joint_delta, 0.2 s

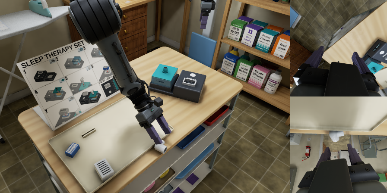R joints 54 45 -132 88 7 -61 -48, 406 -386 71, 58 -37 -72, 43 89 -11, 57. L joints 23 3 7 76 1 -99 -9, 557 319 226, 0 0 -100, 0 -100 0, 94. Torso joints 786. Base. Camera 416 -949 742, -10 75 -65, 99 15 1

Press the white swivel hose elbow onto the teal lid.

R500500501501499500501500 B500500500
